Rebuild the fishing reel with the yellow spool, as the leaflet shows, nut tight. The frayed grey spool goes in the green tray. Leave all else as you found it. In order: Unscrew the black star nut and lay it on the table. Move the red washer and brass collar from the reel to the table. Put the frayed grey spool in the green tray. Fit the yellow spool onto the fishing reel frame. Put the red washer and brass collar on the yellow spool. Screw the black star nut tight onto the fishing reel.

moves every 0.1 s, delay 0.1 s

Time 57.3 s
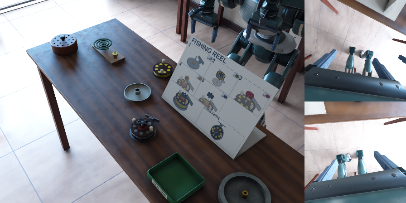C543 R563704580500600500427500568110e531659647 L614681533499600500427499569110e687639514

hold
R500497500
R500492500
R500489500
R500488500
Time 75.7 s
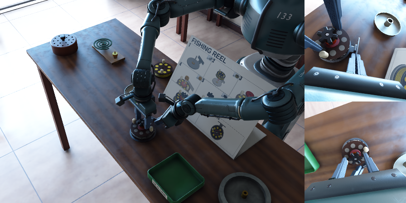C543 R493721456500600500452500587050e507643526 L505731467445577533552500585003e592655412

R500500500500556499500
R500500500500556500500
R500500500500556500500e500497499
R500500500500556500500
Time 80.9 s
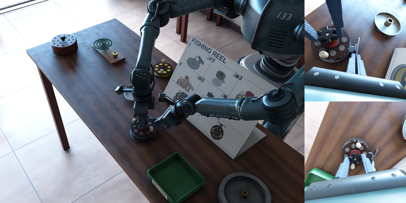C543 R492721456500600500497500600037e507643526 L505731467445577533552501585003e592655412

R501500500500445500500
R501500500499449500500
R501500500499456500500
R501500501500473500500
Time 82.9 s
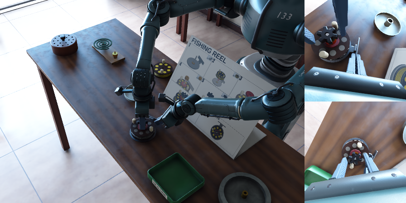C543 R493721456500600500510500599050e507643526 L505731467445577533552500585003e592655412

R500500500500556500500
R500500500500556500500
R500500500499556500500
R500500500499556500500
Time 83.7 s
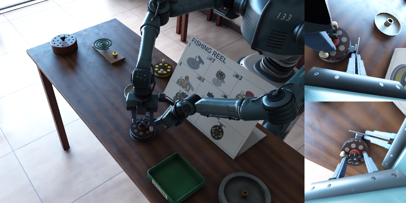C543 R493721456500600500598500481050e507642526 L505731467445577533552500585003e592656412

R500500500500556500500
R500500500500556500500
R500500500500556500500
R500500500500556500500e501494498
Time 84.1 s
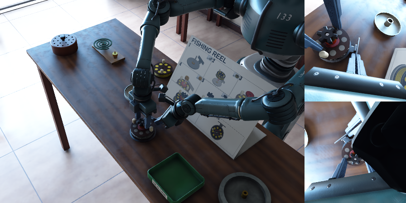C543 R493721456500600500552500414050e507641525 L505731467445577533552500585003e592656412

R500500499499556500500
R500500499499556500500
R500501501500556499500
R500500500500553499500
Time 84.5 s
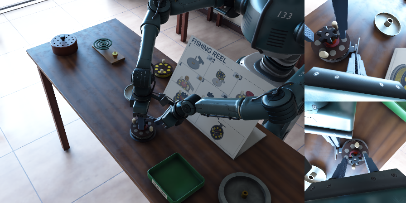C543 R493721456500600500472500404050e507640525 L505731467445577533552500585003e591655412

R500500500500548500500
R500500500500535500500
R500500500500517500500
R500500500
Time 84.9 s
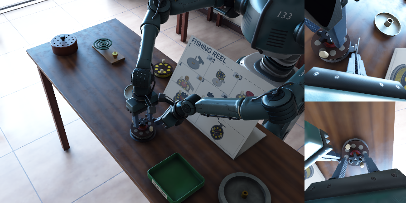C543 R493721456500600500418500443050e507639525 L505731467445577533552500585003e591655412

hold
R500500500500500500500
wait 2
R500500500500500500460
R500500500500500500460
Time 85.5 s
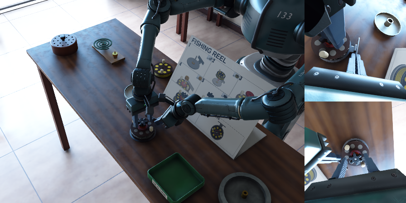C543 R493721456500600500415500447050e507639525 L505731467445577533552500585003e591655412

R500500500500500500460
R500500500500500500461
hold
hold
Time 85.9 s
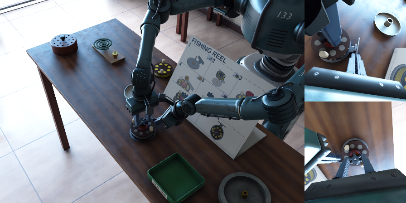C543 R493721456500600500415500447037e507639525 L505731467445577533552500585003e591655412

R500500500500490500500
R500500500500472500500
R500500500500457500500
R500500500500449500500
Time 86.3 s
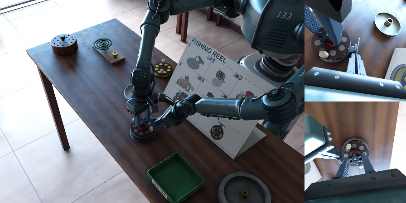C543 R493721456500600500432500426037e507640525 L505731467445577533552500585003e591655412

R500500500500446500500
R500500500500445501500
R500500500500444501500
R500500500500444501500
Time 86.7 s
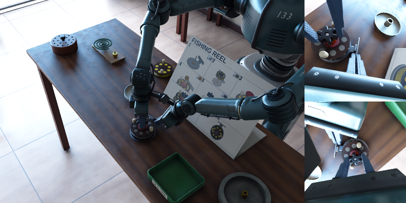C543 R493721456500600500506500400037e507641525 L505731467445577533552500585003e592655412

R500500500500444501500
R500500500500444501500
R500500500500444501500
R500500499500444501500
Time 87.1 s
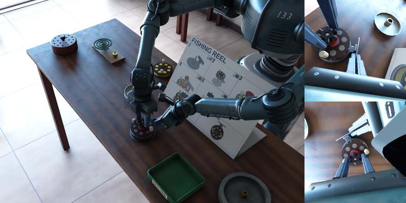C543 R493721456501600500578500437037e507642526 L505731467445577533552500585003e592655412

R500500499500444501500e500498499
R500500499500444501500
R500500500500444501500
R500500500499444500500
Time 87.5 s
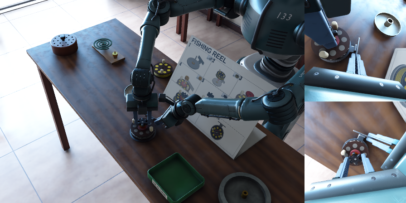C543 R492720456500600501599500515037e507642525 L505731467445577533552500585003e592656412

R500500500499444500500
R501500500500444501500
R501500500500444501500
R501500500499444500500
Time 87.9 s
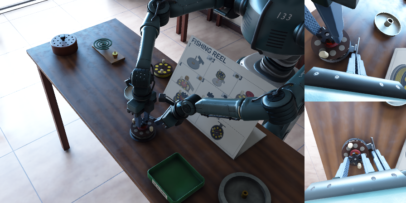C543 R492720456500600501556500583037e507643526 L505731467445576533552500585003e592655412

R501500500499444500500
R501500500500444500500
R501500500500444500500
R501500500500444500500e500497501
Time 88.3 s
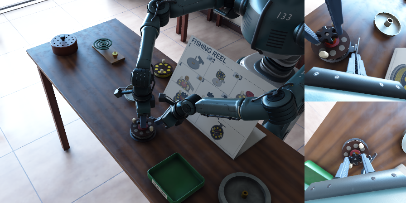C543 R492720456500600501476499597037e507643526 L505731467445577533552500585003e592655412

R501500500500447500500
R501500500500451500500
R500500500500464500500
R500500500499483500500
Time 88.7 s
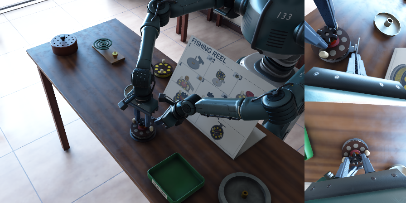C543 R492720456500600501417499555037e507643526 L505731467445577534552500585003e592655412

hold
hold
R500500500500500500513
hold
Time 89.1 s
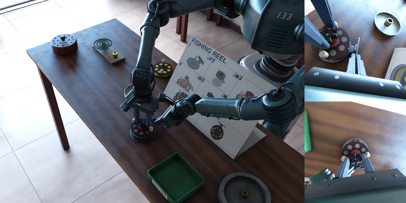C543 R492720456500600500412500548039e507643526 L505731467445577534553500585003e592655412

R500500500
hold
R500500500499503500500
R500500500500519500500
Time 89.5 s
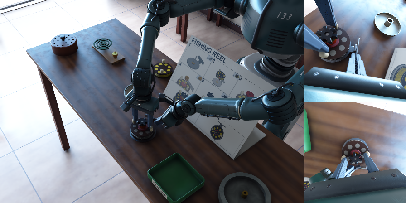C543 R493720456500600500412500548050e507643526 L505731467445577533552500585003e592655412

R500500500500536499500
R500500500500548499500
R500500500500553500500
R500500500500555500500
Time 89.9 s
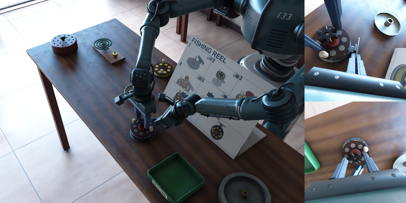C543 R493720456500600500452500587050e507643526 L505731467445577533552500585003e591655412

R500500500500556500500
R500500500500556500500
R500500500500556500500e500496499
R500500500500556500500
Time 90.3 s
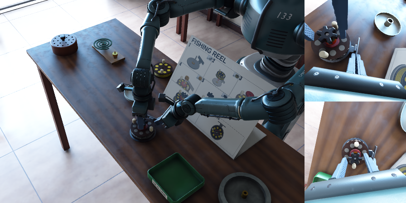C543 R493720456500600500522500598050e507643526 L505731467445577533552500585003e592655412

R500500500499556500500
R500500500500556500500
R500500500500556500500
R500500500500555500500
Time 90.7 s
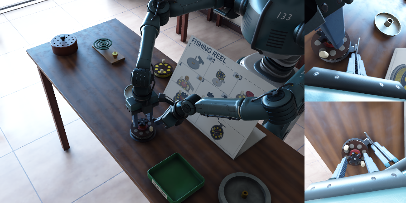C543 R493720456500600500591500540050e507642526 L505731467445577533552500585003e592655412

R499500500500555500500
R500500500500556500500
R500500500500556500500e500497499
R500500500499556500500
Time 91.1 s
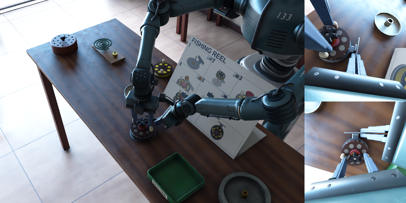C543 R493720456500600500592500460050e507642526 L505731467445577533552500585003e592655412

R500500500499556500500
R500500500500556500500
R500500500500556499500
R500500499500556500500
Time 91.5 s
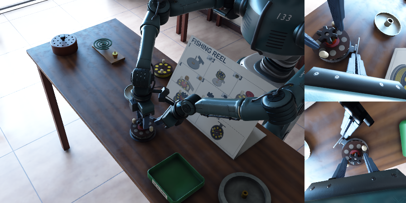C543 R493721456500600500532500405050e507641526 L505731467445577533552500585003e592656412

R500500500500556500500e501494499
R500499500500555500500
R500500500500555500500
R500501500500551499500
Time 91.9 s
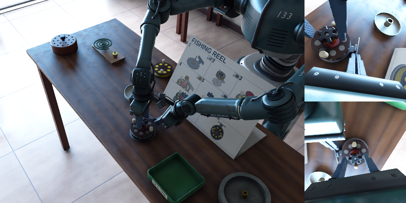C543 R492720456500600500452500412050e507639525 L505731467445577533552500585003e591655412

R500500500500544499500
R500499500500527500500
R500500500500510500500
hold
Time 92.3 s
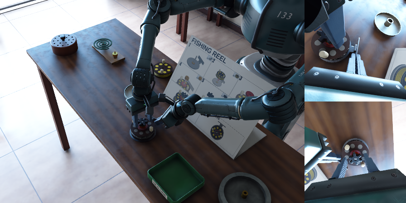C543 R493720456500600500415500448050e507639525 L505731467445577533552500585003e591655412

hold
R500500500500500500460
R500500500500500500460
R500500500500500500460
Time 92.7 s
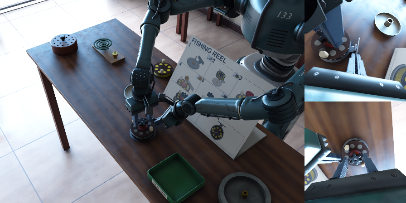C543 R493720456500600500414500448042e507639525 L505731467445577533552500585003e591655412

R500500500500500500462
R500500500500496500500
R500500500500481501500
R500500500500463501500
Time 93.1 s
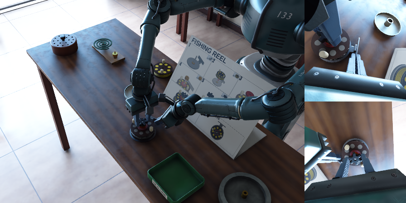C543 R492720456500600500417500444037e507639525 L505731467445577533552500585003e591655412

R500500500500451500500
R500499500500447500500
R500499500500445501500
R500499500500444501500
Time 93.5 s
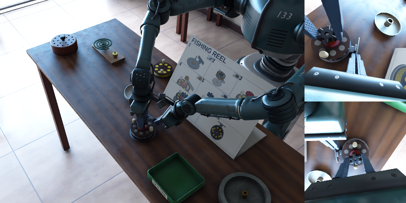C543 R493720456500600500475500403037e507640525 L505731467445577533552500585003e591655412

R500499500500444501500
R500499500500444500500
R500499500500444500500
R500499500499444500500
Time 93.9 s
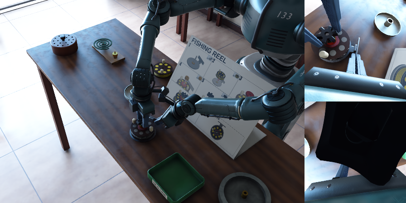C543 R493720456500600501555500416037e507641525 L505731467445577534552500585003e592655412

R500498500499444500500
R500498500500444501500
R500498499500444500500e500498499
R501498499500444500500
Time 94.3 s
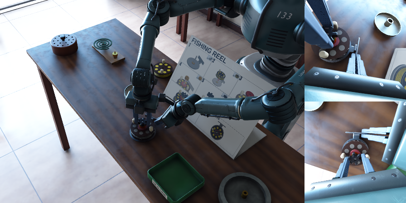C543 R492720456500600501599500484037e507642526 L505731467445577533552500585003e591655412

R501498499499444500500
R500498500499444500500
R500498500500444500500
R501498500500444500500
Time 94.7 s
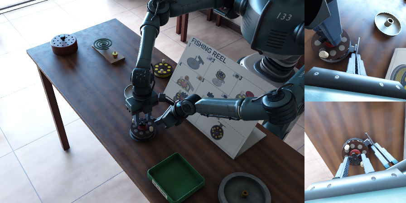C543 R492720456500600500578500562037e507642526 L505731467445577533552501585003e592655412

R501498500500444500500
R501498500500444500500
R500498500500445500500
R500500500500445500500e500498499
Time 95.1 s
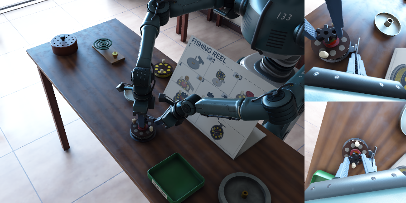C543 R493719456500600500507500600037e507643526 L505731467445577533552500585003e592655412

R500500500501448500500
R500500500501455500500
R500500500500473500500
R500500500500490500500
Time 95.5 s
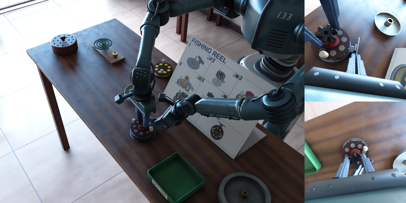C543 R493719456500600500441500581037e507642526 L505731467445577533552500585003e592655412

hold
hold
R500495501 L500500500500500500519
R500489502500501500500
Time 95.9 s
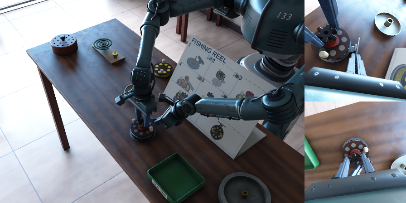C543 R493719456500600500438500578037e507642526 L505731467445577533552500585004e592655412

R498485507500506500500
R495486514500512500500 L500499501
R491493525500521500500
R489501535500530499500 L500499500
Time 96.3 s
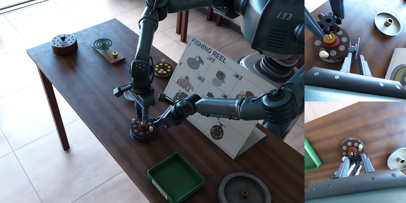C543 R491713460500600500448500586037e505639530 L505731467445577533552500585022e592655412

R487506541500535499500 L503496498
R486507541500535500500 L506491496
R489511534500529500500 L511482493
R493516524500521500500 L517474490
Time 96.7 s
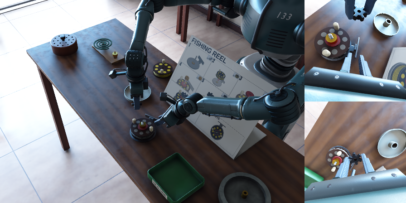C543 R486715475500600500490500600037e502638545 L506729466445577533552500585022e593654410

R496524512500511500500 L521468487
R498530504 L523466486
R500531500 L522466486
R500527499500500500500e502510493 L520469488
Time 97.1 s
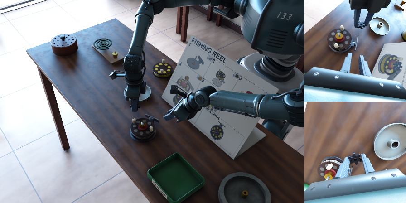C543 R484727482500600500510500600037e502643550 L516714460445577533552501585022e600645401

R500518500 L515478492
R500510500 L509487495
R500504500 L504494498
hold
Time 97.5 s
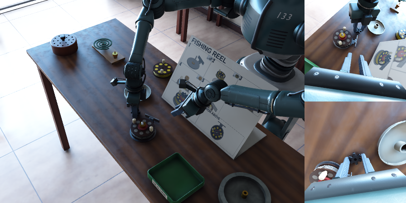C543 R485734482500600500510500599037e503646547 L521706457445577533552500585022e607638395

hold
hold
R500501500500500500519
hold
R500500500
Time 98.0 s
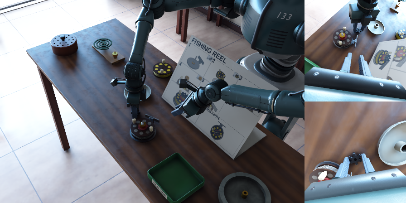C543 R484734482500600500510500599043e503647547 L522705457445577533552500585022e608638395

hold
R500496500
R500491500
R500481500
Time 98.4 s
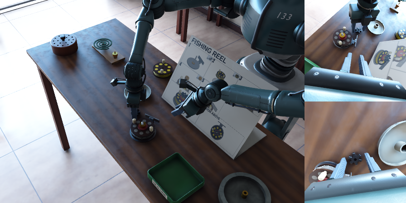C543 R485734482500600500510500600056e503646547 L522705457445577533552500585022e608638395

R500469499
R501465496
R504470489
R508480477
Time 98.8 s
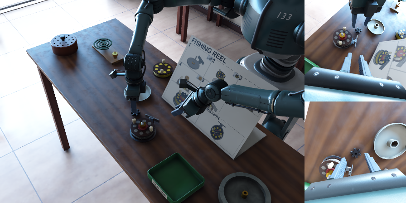C543 R485722481500600500510500599056e502641550 L522705457445577533552500585022e608638395

R512491463
R514498457
R514501457
R511500465
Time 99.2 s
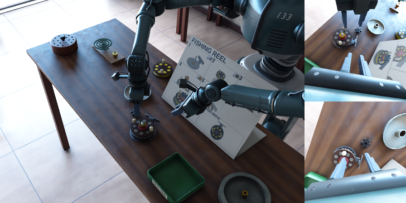C543 R489717467500600500510500600056e503640538 L522705457445577533552500585022e608638395

R508500477
R504501488
R502501495
hold
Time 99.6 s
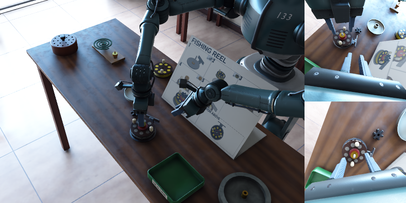C543 R492717456500600500510500599056e506641527 L522705457445577533552500585022e608638395

hold
hold
hold
R499504500
R499509500
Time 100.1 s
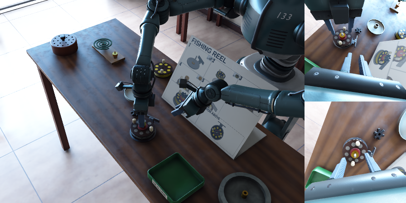C543 R493717456500600500510500599056e507641527 L522705457445577533552500585022e608638395

R500516500
R500520500
R500518500
R500512500
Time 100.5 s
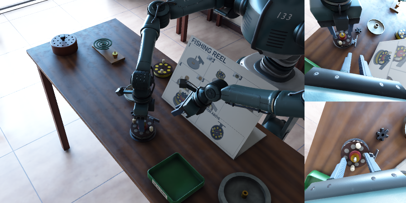C543 R492724456500600500510500600056e507645526 L522705457445577533552500585022e608638395

R500506500
hold
hold
hold
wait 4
